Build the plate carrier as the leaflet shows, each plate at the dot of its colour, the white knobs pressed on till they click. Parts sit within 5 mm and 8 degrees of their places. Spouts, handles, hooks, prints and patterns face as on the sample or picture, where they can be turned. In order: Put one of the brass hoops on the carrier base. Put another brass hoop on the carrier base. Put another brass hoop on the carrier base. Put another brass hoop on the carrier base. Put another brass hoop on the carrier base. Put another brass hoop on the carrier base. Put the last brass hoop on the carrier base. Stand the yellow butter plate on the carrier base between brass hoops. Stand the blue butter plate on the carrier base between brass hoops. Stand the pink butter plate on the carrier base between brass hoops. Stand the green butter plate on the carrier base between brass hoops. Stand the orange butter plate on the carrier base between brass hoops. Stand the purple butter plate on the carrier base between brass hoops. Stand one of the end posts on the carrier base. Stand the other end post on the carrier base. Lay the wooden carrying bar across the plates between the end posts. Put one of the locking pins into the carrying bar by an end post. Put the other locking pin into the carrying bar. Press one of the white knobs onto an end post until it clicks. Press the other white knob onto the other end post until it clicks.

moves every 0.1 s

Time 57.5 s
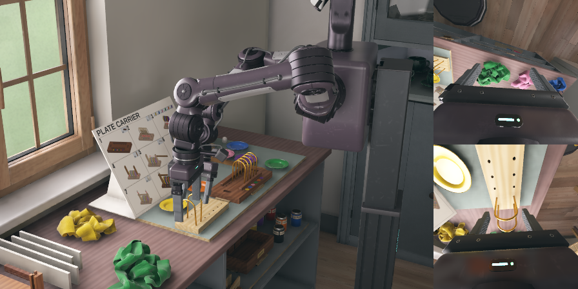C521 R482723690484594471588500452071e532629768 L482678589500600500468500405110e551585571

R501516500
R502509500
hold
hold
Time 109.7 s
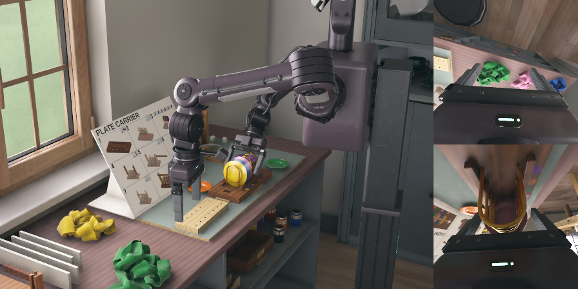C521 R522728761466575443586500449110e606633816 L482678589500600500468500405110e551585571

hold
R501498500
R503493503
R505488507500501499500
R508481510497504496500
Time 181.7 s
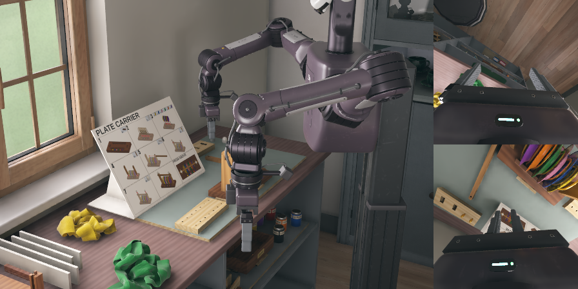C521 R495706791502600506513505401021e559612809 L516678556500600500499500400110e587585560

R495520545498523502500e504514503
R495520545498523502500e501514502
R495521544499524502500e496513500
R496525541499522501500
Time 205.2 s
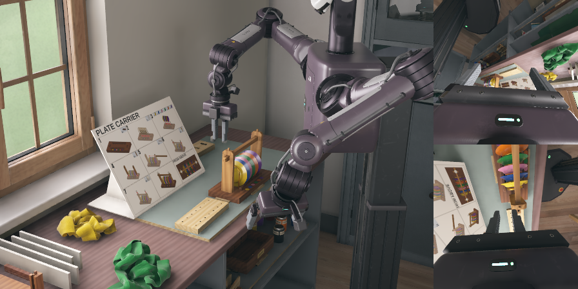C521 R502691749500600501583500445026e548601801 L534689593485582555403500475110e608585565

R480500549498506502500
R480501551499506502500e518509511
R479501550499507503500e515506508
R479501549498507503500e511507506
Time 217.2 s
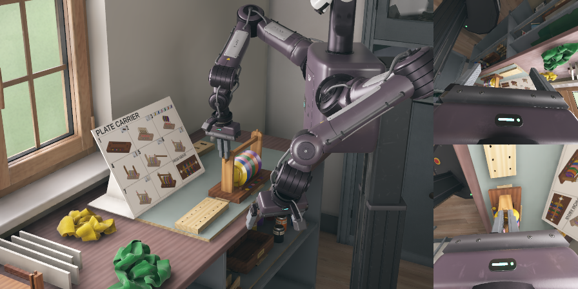C521 R507704736507599513413499550009e530596783 L534689593485582555403500475110e608585566

hold
R502508502
hold
hold
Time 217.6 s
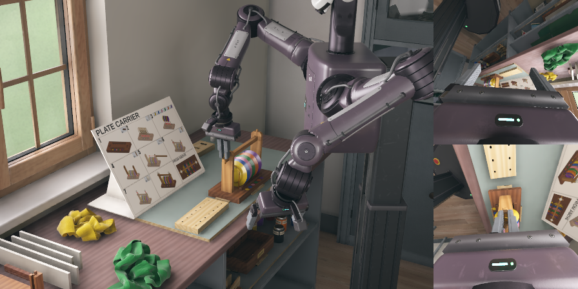C521 R507704736507599513413499550009e529596783 L534689593485582555403500475110e607585565

R502504503
R503500503
R503499503
R503500503500500500513
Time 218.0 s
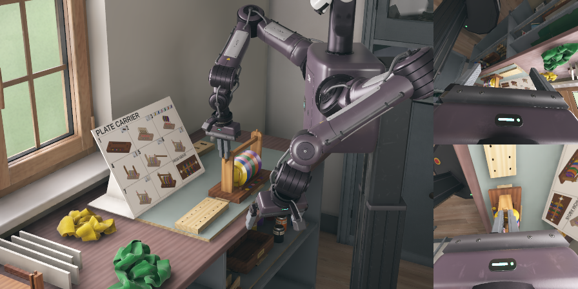C521 R507704736507599513413500550009e530596784 L534689593485582555403500475110e608585566

hold
hold
hold
hold
hold
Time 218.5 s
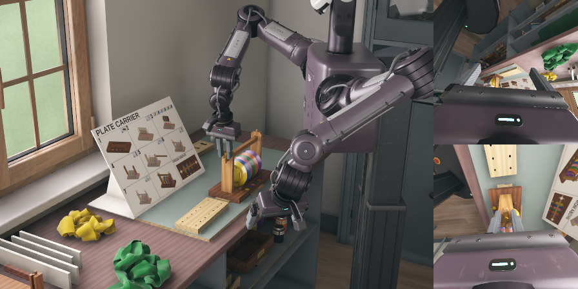C521 R507704737507599513413500550022e530596784 L534689593485582555403500475110e608585566

R501493501
R501486500
R500478500e507487500
R500472500
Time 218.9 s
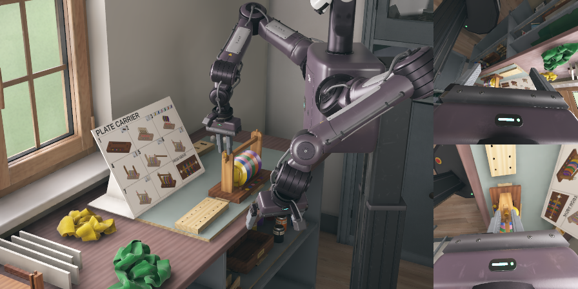C521 R507698736507599513413500550022e532593784 L534689593485582555403500475110e608585566

R501467499
R501464500
R501468501
R501475501e510484498
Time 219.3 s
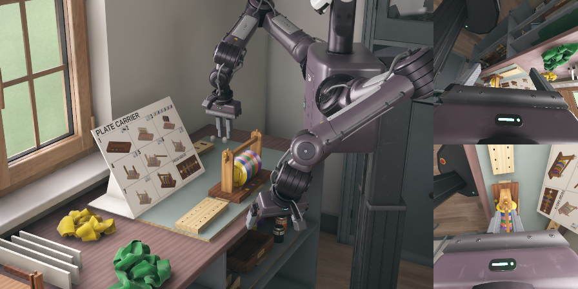C521 R507683736507599513413499550022e537587786 L534689593485582555403500475110e608585566

R501486501e506487496
hold
hold
hold
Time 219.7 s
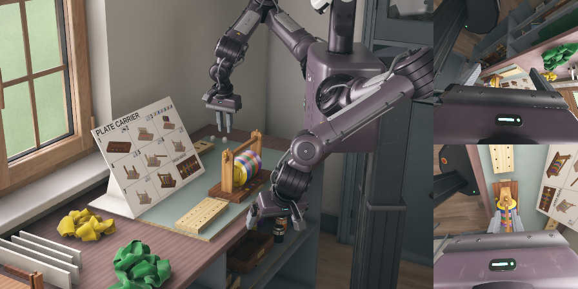C521 R507680736507599513413500550022e539584785 L534689593485582555403500475110e608585566

hold
hold
B499498500
B495491500
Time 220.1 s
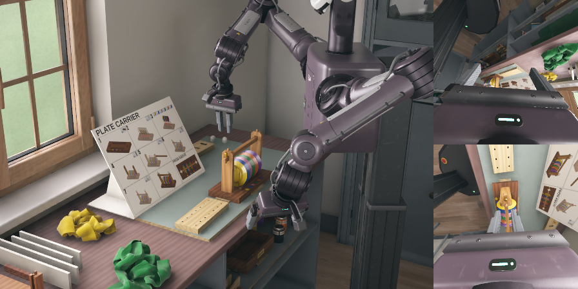C521 R507680736507599513413500550022e539584785 L534689593485582555403500475110e608585566

B488480500
B482470500
B478462499
B474455499
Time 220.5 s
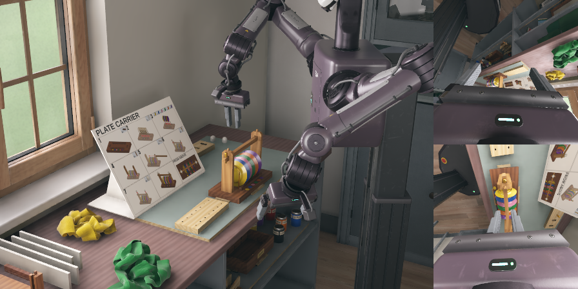C521 R516680751507599513413500550022e547584798 L543689608485582555403500475110e615584578

B471450499
B469447499
B468446499
B468446499
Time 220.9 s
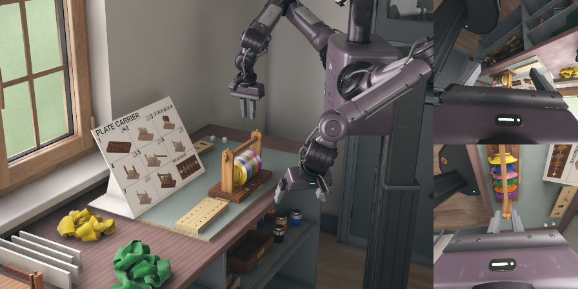C521 R531680775507599513414500550022e561584821 L557689632486582555403500475110e629585601

B470448499
B472452499
B476459499
B480467499
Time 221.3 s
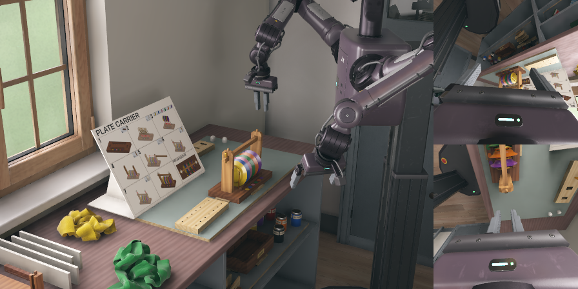C521 R543680796507599513414500551022e574584842 L569688653486582555403500475110e641585622

B486476499
B492485500
hold
hold
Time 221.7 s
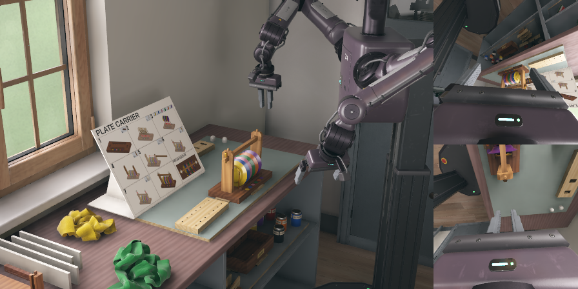C521 R546680801507599513414500551022e578584849 L572689658486582555403500476110e645585629

hold
hold
hold
hold
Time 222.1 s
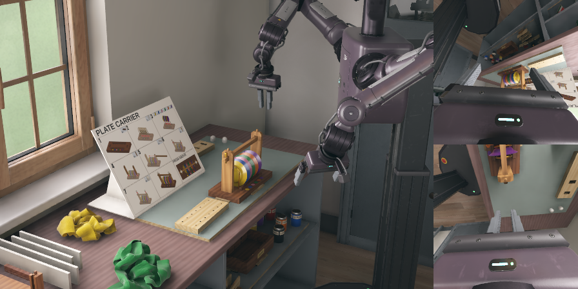C521 R546680800507599513414500551022e578584849 L572689657486582555403500476110e645585629

hold
hold
hold
hold
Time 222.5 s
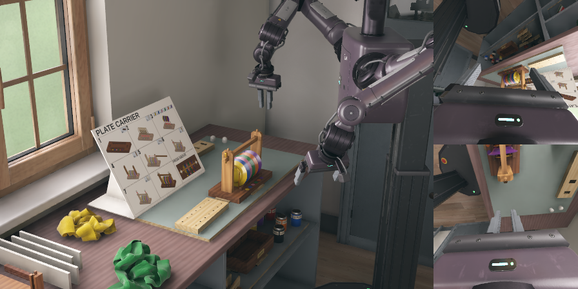C521 R546680800507599513414500551022e579584849 L572689657486582555403500476110e645585629

hold
hold
hold
hold
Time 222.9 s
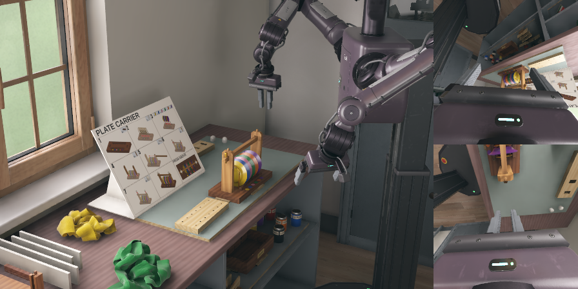C521 R546680800507599513414500551022e579584849 L572689657486582555403500476110e645585629

R500502499499508502508
R498505497499518503500
R496507495498526504500
R495509493497532505500
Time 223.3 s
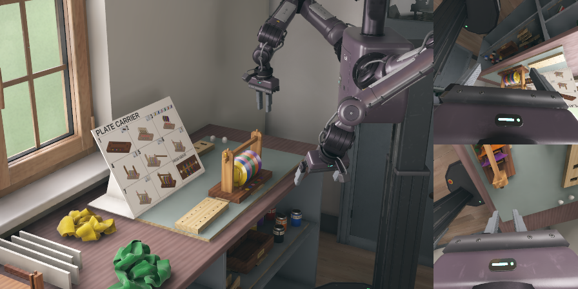C521 R544683798506599509433497575030e578586850 L572689657486582555403500476110e645585629

R495510493497535505500
R495510492497536505500e497509504
R495510491496537505500e497509502
R495510492496538504500e497511504
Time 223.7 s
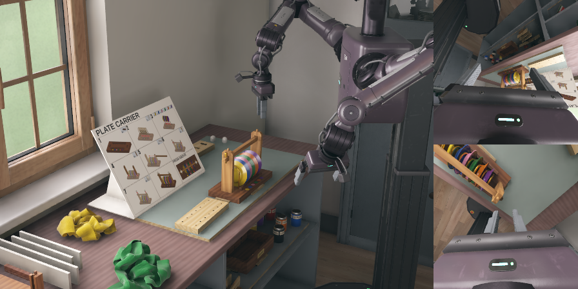C521 R542687794501600502484499599030e576591852 L572689657486582555403500476110e645585629

R494510492495538503500e497512504
R494512492495537503500e496512503
R495515493496533502500
R496517494496527501500
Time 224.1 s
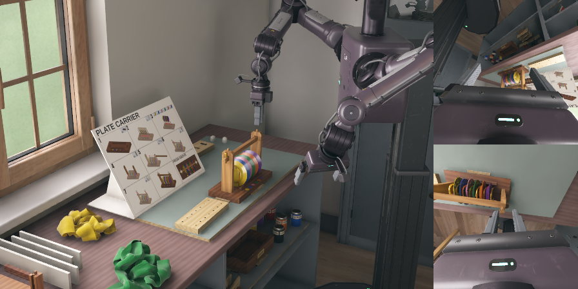C521 R539694791497600495536505593030e575596854 L572689657486582555403500476110e645585629

R497519496497519501500
R499520497498511501500
R500517499
R501512500500501500477
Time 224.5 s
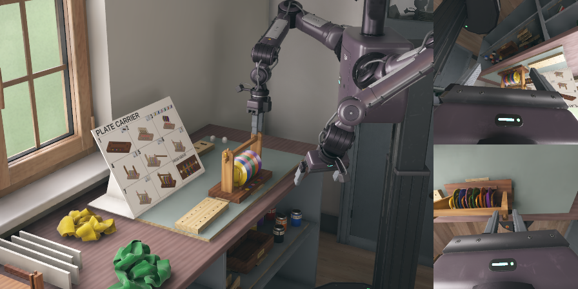C521 R538702789496600494549508587030e572601854 L572689657486582555403500476110e645585629

R501505501500500500500
R501501501
hold
hold
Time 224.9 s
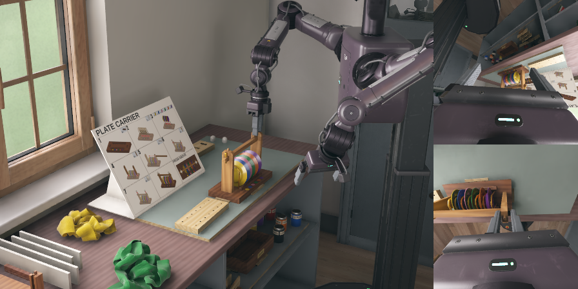C521 R538703789496600494549508587015e571602854 L572689657486582555403500476110e645585629

hold
hold
hold
hold
R501500500501500499500
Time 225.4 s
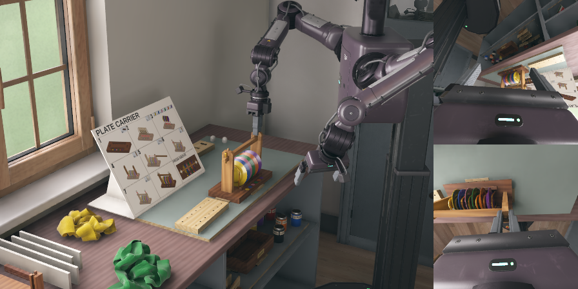C521 R538702789496600493549508587012e572602854 L572689657486582555403500476110e645585629

R500500498502500499500
R499500496503501498500
R498500495504501498500
R498501496503500498500
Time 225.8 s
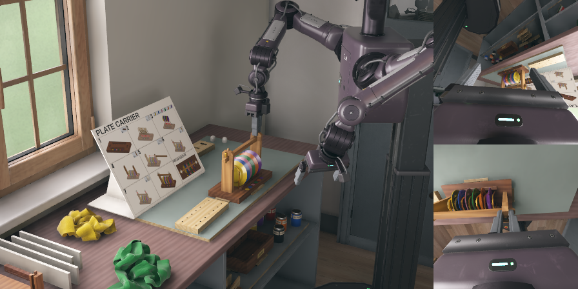C521 R537702788499600498550502586012e567601849 L572689657486582555403500476110e645585629

R499502497502500498500
R500505499
R501507500500500500500
R501508501
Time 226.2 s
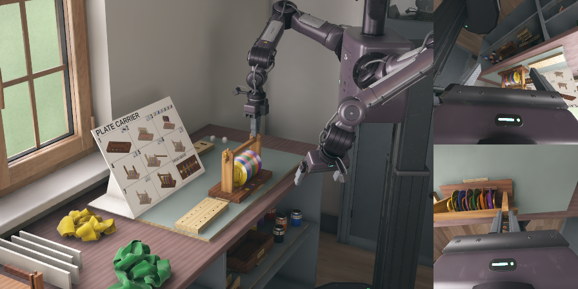C521 R536702786500600501550499586012e565601846 L572689657486582555403500476110e645585629

R501508502
hold
hold
R502504502
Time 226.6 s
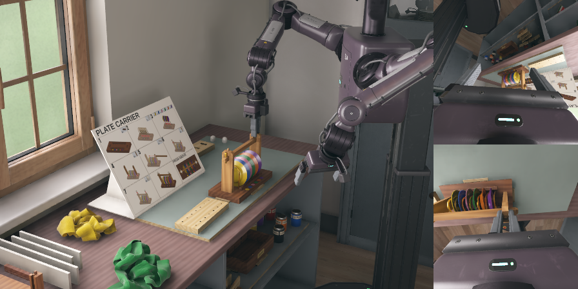C521 R536703786500600500550499587012e565601846 L572689657486582555403500476110e645585629

R502501502500500500515e500497498
hold
hold
hold
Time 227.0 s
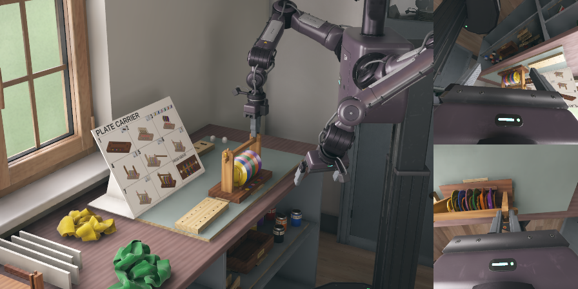C521 R536703786500600501550499586022e565600846 L572689657486582555403500476110e645585629

R501499501
hold
R501498501
R501493501
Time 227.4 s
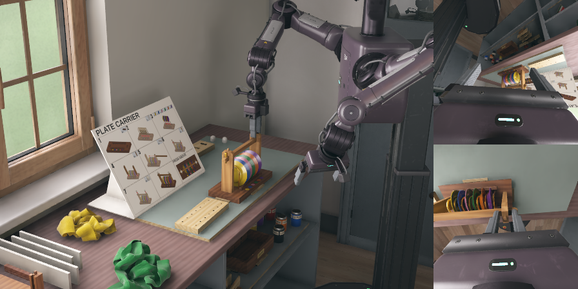C521 R536703787500600501550499587027e565600846 L572689657486582555403500476110e645585629

R500487502500502500500
R495484506499506501500
R488484510498511501500
R480491517498519502500
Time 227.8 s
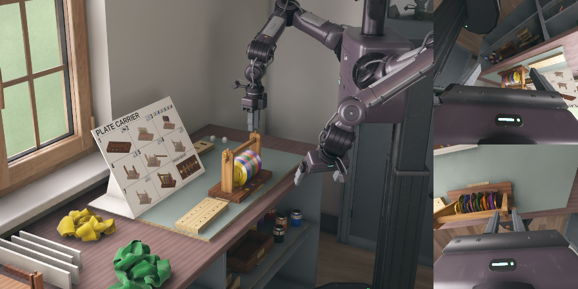C521 R533696789499600499558501582027e568598848 L572689657486582555403500476110e645585629

R472501523498526502500
R467512527496531502500
R464519529495533503500e502515508
R464521530496533503500
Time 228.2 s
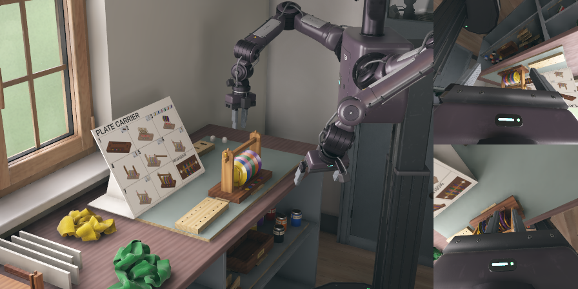C521 R519701800495600495588507548027e570603853 L572689657486582555403500476110e645585629

R464520530495534502500
R464521529494534502500
R464521529494533502500
R464521529494533501500
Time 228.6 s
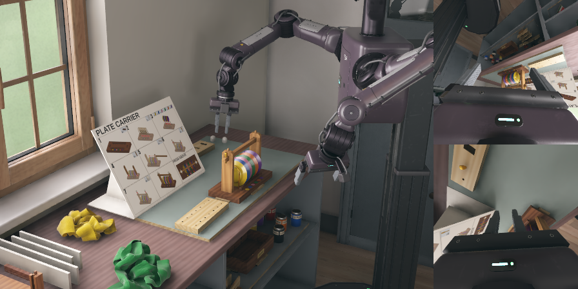C521 R503710813489599491599511497027e569612854 L572689657486582555403500476110e645585629

R464521529493533501500
R464521528493533500500e488520489
R464520528492533500500e486520486
R466520527492531500500
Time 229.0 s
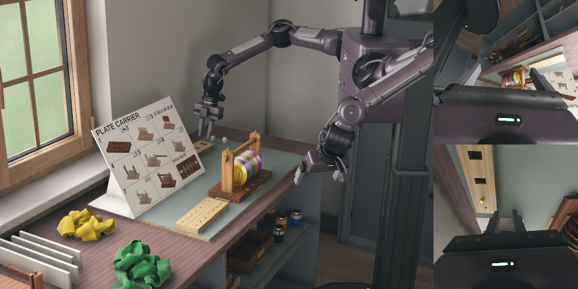C521 R486720826484598487585507447027e565621850 L572689657486582555403500475110e645585629

R469521525493528500500
R475518519494523500500
R482514513496517500500
R491507506498508500500
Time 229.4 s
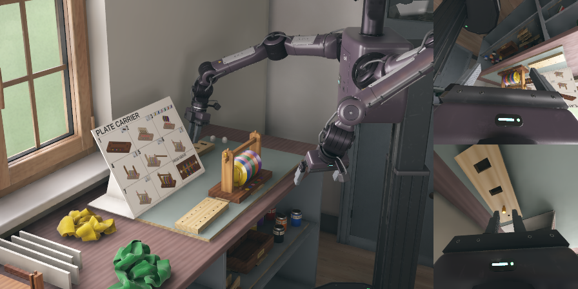C521 R475728835480597485560500420027e559631841 L572689657486582555403500476110e645585629

hold
R502499500500500501500
hold
hold
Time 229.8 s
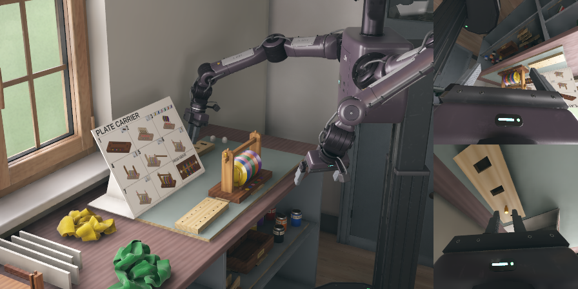C521 R474729836479596484559500419027e559632841 L572689657486582555403500476110e645585630

hold
hold
hold
R502499499
hold
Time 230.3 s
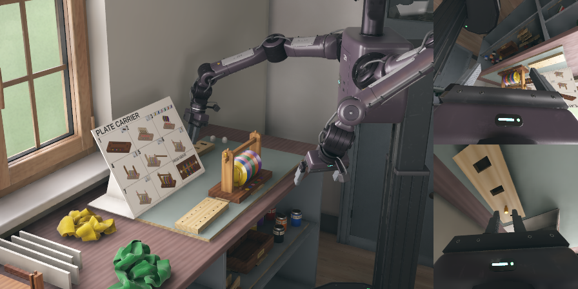C521 R474729835479596484559500419027e559632841 L572689657486582555403500476110e645585629

hold
R502499501
hold
hold
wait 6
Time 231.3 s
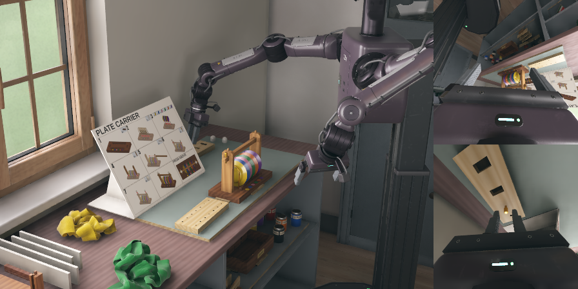C521 R474729835479596484559500419027e559632841 L572689657486582555403500476110e645585629

R501505500501500500500
R501510499501500499500
R501513499
R501513499
